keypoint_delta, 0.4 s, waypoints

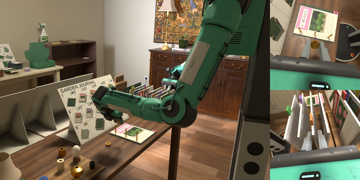R 214 483 1562, -47 47 -75, -85 -1 53, 17. L -66 487 1084, 31 78 54, 87 1 -50, 24. Base. Camera 612, 1 29 96, 100 -3 0

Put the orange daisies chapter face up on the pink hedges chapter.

R500499500486502509515502491 L500500500480500512520500488 B500500500
